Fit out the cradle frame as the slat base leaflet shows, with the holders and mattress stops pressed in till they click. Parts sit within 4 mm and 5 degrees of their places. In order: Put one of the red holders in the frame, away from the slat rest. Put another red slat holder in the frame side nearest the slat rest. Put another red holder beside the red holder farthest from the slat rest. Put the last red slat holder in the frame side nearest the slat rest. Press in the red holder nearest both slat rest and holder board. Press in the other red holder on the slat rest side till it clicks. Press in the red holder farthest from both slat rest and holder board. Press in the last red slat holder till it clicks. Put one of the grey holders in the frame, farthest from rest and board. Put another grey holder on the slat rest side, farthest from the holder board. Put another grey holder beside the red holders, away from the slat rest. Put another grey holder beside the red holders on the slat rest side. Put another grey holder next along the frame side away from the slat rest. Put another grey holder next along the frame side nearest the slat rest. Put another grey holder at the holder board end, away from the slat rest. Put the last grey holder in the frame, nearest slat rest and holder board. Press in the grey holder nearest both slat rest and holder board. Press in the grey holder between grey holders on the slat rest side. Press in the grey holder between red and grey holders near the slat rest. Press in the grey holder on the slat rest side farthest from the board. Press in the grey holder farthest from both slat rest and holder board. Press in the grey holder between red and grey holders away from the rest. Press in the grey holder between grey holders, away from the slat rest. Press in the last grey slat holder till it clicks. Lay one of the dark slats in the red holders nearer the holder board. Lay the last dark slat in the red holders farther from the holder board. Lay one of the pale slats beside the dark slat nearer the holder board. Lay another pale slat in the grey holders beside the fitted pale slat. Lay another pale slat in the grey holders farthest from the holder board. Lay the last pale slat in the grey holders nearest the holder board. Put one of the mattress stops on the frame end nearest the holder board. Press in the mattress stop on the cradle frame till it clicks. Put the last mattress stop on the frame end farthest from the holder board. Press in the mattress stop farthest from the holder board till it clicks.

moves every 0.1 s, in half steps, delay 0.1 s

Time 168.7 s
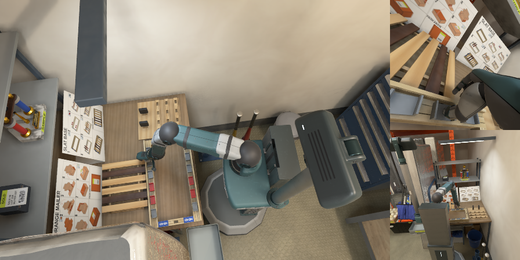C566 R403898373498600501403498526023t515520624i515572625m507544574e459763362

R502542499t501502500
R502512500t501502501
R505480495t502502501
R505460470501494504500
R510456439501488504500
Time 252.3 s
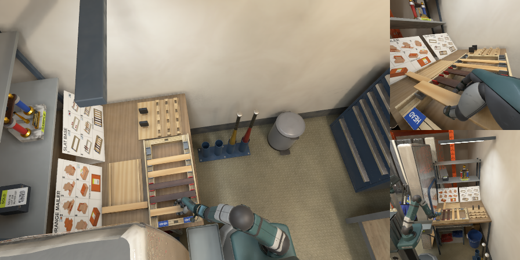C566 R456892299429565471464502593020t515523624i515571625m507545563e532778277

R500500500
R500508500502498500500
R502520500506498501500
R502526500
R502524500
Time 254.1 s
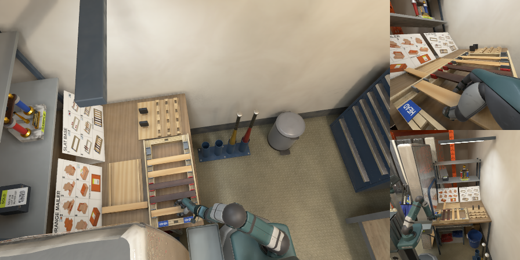C566 R456900300429565472462498593025t515520624i515574625m507545563e526784280

Rm500499505
R500496500t500499500m500499506
R500480500m500500506
R496464501t500502500i500499500m500500508
R476464505t500507499i501494499m500500505
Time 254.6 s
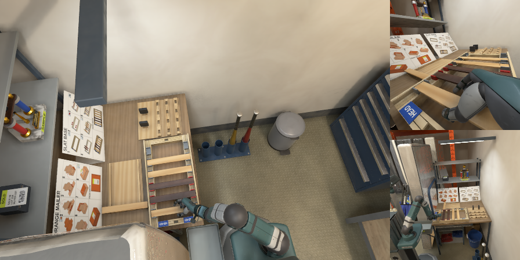C566 R455898300429565472462498593028t515517624i515576625m507544569e527782279

R453474509500498500500t500501500i500499500m500500504
R425486513498496500500t499500500i500499500
R408494517t500498500
R399498520500496498500
R399500520500496498500
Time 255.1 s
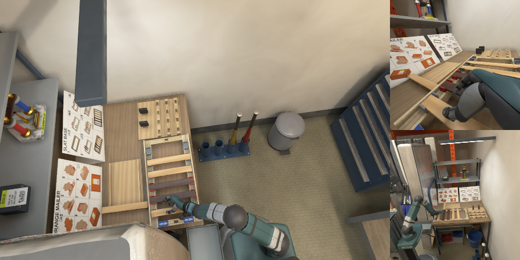C566 R438893303430565470460499592025t515519624i515574625m507544574e527782278

R399500520
R400500522500498500500
R400500522500498500500
R398500521500498500500
R398500521502498500500
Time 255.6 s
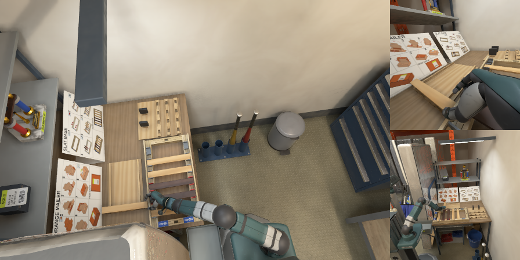C566 R410893308432566468457500590025t515519624i515574625m507544574e517794279

R400500522502498500500
R400502522500498500500
R403506520500498500500
R418510518502498500500
R441510515
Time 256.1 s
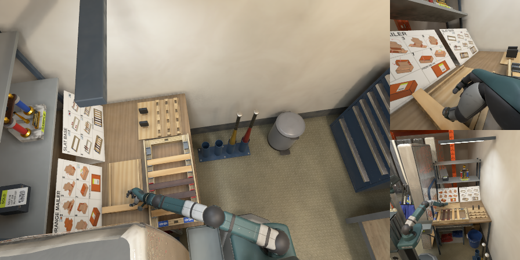C566 R383894312434567466455500589025t515519624i515574625m507544574e506813281

R469506509
hold
R500500502500500500500
R501500502
hold
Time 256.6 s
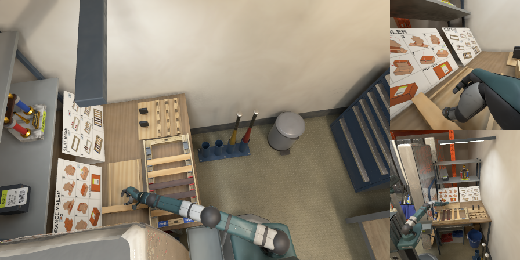C566 R377895314434567466454500589025t515519624i515574625m507544574e503824282

hold
hold
B496500500
B485500500
B474500500
B472500500
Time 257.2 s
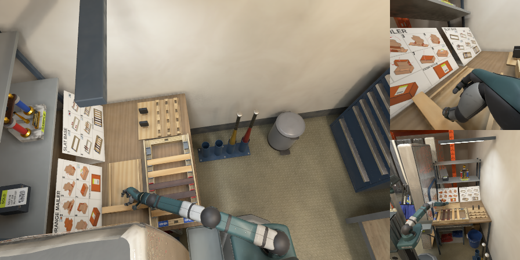C566 R378895312434567466455500589025t515519624i515574625m507544574e503824280

B483500500
hold
hold
hold
hold
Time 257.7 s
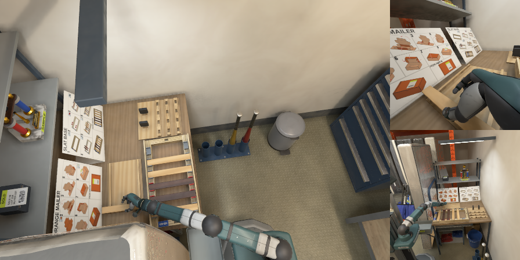C566 R379895304434567466455500589025t515519624i515574625m507544574e505824272

hold
hold
hold
R500516500t500497500i500503500
R500532500t500496500i500505500
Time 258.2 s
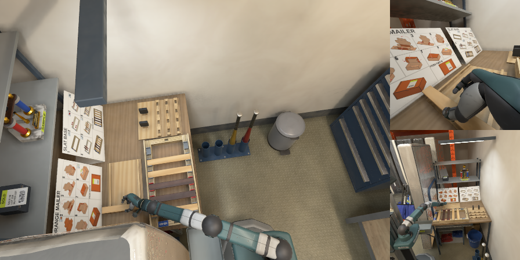C566 R379895304434567466455500589025t515519624i515574625m507544574e505824272

R500538500i500504500
R500532498
R500526498
R500520500
R500510500
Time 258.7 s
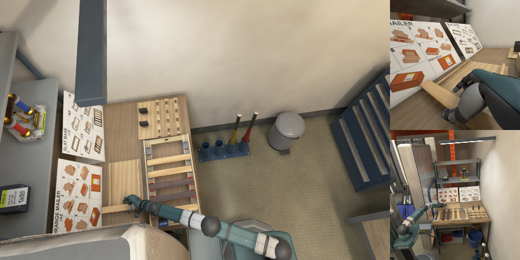C566 R379904304434567466454500589031t515516624i515578625m507544574e503830272

R502504500
hold
Rt500506500i500495500
hold
Ri500495500
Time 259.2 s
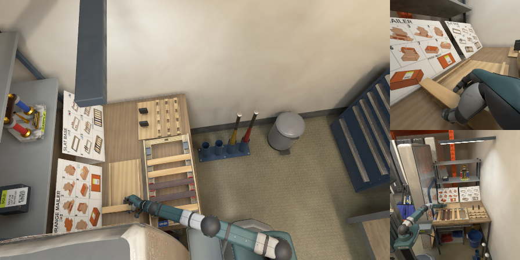C566 R379905304434567466454500589029t515516624i515577625m507544574e503831272

Rt500504500i500495500
Rt501505499i501493499m500500499
Rt501512498i502487497m500500497
Rt501519496i502481495
Ri502483496m500500497
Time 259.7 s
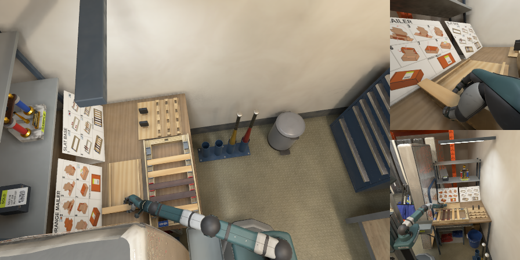C566 R379905304434567466454500589022t515521624i516572625m507544573e503831273

Rt502519496i502482496m500500497
Rm500500497
Rm500500497
R500496500m500500497
R496484499
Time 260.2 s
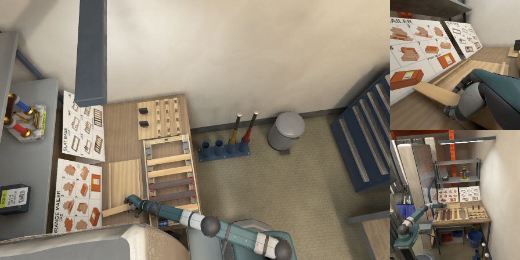C566 R379905304434567466454500589020t515523624i516571625m507544568e503831273

R494468499m500500497
R496452499
R502442499m500500497
R526446494
R554458488500502502500
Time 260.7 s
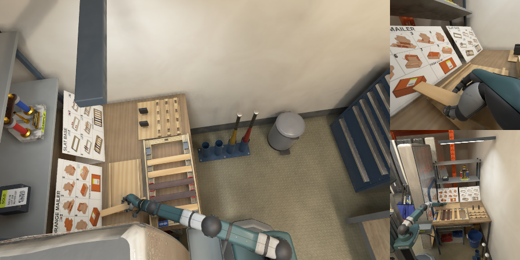C566 R379896304434567466454500589020t515523624i516571625m507544564e504825272

R580476482
R596492477498502500500
R602502475498502500500
R603504473498502500500
R603504473498502500500
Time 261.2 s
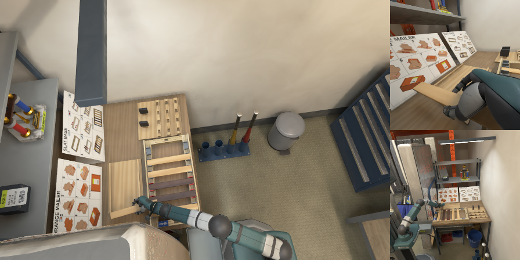C566 R400890299432566467456500590020t515523624i516571625m507544563e513801270

R603502473
R603502473500502500500
R603504473
R603504473498502500500
R603504473498502500500
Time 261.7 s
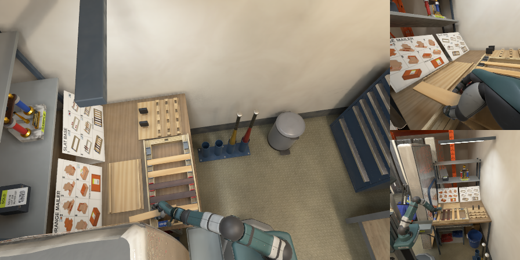C566 R427891292431565468458500591020t515523624i516571625m507544563e524786267

R603504473498502500500
R601504474500502500500
R583506478500502500500
R563508484
R533508489498502500500
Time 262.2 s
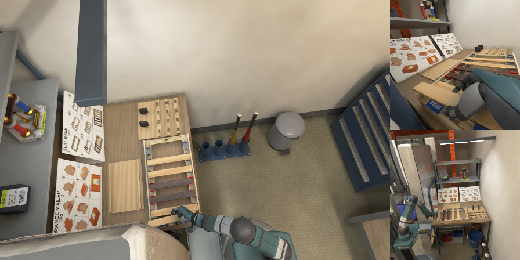C566 R454892286430565469460500592020t515523624i516571625m507544563e533778265

hold
R500500498500500500500
hold
hold
R500500500 B505500500
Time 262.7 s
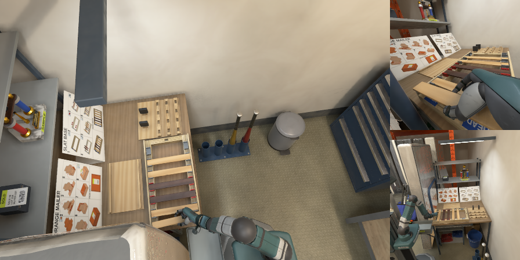C566 R458892285430565470461501592020t515523624i516571625m507544563e534777265

B513500500
B523500500
B532500499
B540500499
B548500499
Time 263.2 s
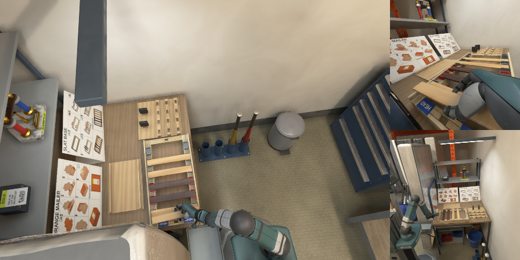C566 R457892294430565470461501592020t515523624i516571625m507544563e532777274

B554500499
B560500499
Rt503519495m500501499 B564500499
B568500499
B569500499
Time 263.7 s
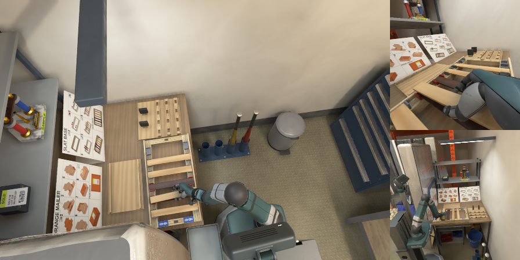C566 R452893323430565470461501592020t515523624i516571625m507544563e528777304

B570500499
B569500499
B568500499
B564500499
B559500499
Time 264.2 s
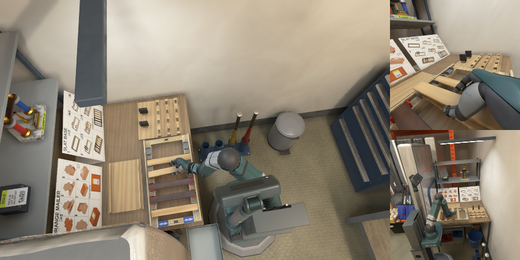C566 R446893361430565470461501592020t516523624i516571625m507545562e522777341

B553500499
B547500499
B539500499
B531500499
B522500500
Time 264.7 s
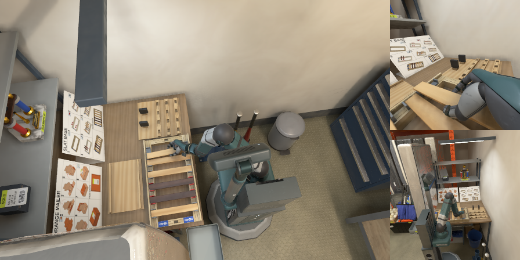C566 R442893389430565470462501592020t516523624i516571625m507545562e518777368

B513500500
hold
hold
hold
hold
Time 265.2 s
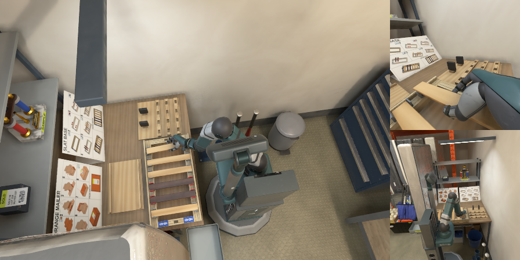C566 R441893395430565470462501592020t516523624i516571625m507545562e517777375

hold
hold
R493506503492504500500
R488512507485508501500
R490510506490506500500
